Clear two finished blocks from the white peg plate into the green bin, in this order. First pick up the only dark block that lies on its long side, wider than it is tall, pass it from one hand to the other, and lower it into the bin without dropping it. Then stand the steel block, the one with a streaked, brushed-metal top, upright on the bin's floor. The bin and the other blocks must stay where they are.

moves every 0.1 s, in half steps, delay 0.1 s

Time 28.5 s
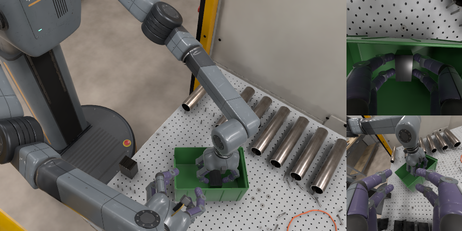C556 R511710334532554578578532446058t522462676i522539676m478539676r478462676e407682353 L544769370500600500600500504048t522533676i522466676m478466676r478533676e495683462

Li500499500m500499500
hold
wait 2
L500490500
L500478500
L500464502
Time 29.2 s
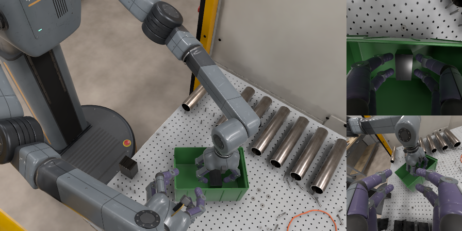C556 R511710334532554578578532446058t522462676i522539676m478539676r478462676e407682353 L544767370500600500600500504053t522536676i522464676m478464676r478536676e496683462

L500450502
L498434501
L491424502500498500500t500504500i500496500m500495500r500505500e520492521
L477424503500494500500t500505500i500495500r500506500
L462430503501488502500m500495500
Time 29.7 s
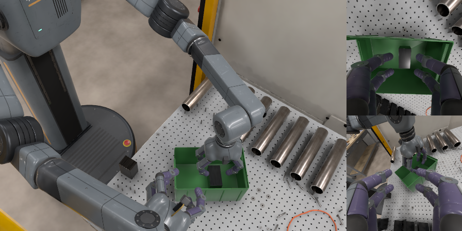C556 R511710334532554578578532446058t522462676i522539676m478539676r478462676e407682353 L543750370501600500600499505056t522538676i522462676m478462676r478538676e501681468

L446444504501482502500
L429458504502478500500
L414472506502472500500
L406482508502468500500
L406490508504466501500
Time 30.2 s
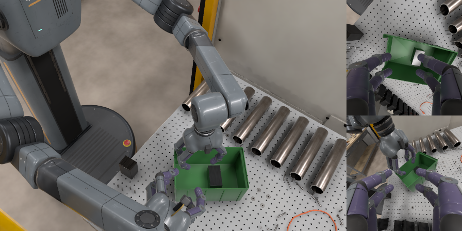C556 R511710334532554578578532446058t522462676i522539676m478539676r478462676e407682353 L524738371501600500596499526063t522541676i522459676m478459676r478542676e505683475

L406496508503464503500
L408502507501464502500
L412506508501464502500e484536500
L411510510501464502500
L411512510500466500500
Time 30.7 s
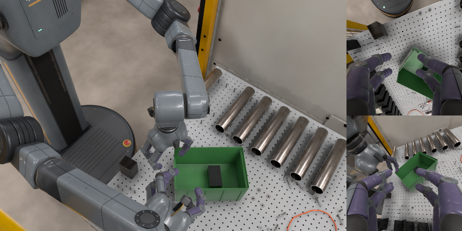C556 R511710334532554578578532446058t522462676i522539676m478539676r478462676e407682353 L499738373500600501582499558063t522541676i522459676m478459676r478542676e503691477

L411514512500466500500
L413518512500466500500
L422524510500470502500
L432530509498474501500
L449532508498480500500
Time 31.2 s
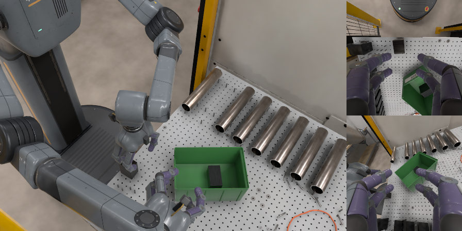C556 R511710334532554578578532446058t522462676i522539676m478539676r478462676e407682353 L475743376500600500560500580063t522541676i522459676m478459676r478542676e497700477

L464530506500488500500
L481524504500494502500
L491520502
L498512501
L500504500500500500500
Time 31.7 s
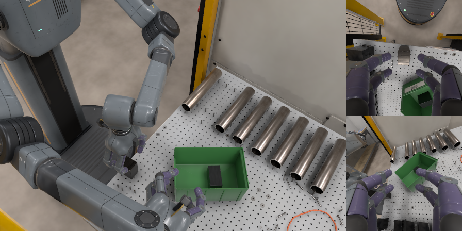C556 R511710334532554578578532446058t522462676i522539676m478539676r478462676e407682353 L468750377500600500553500585063t522541676i522459676m478459676r478542676e494705478

hold
hold
L500508500t500497500i500503500m500504500r500496500
L500520500t500494499i500509499m500509499r500491499
L500536500502502500500t500497500i500503500m500503500r500497500
L500546498t500492499i500511498m500511498r500489498
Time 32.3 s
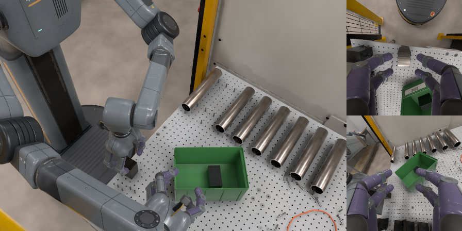C556 R511710334532554578578532446058t522462676i522539676m478539676r478462676e407682353 L468753376500600500553500585054t522537675i522464675m478464675r478537675e494706478

L500546500500502500500t500501501i500498501m500498501r500502501
L500540500
L502526500
L500514500
Li500499500m500499500
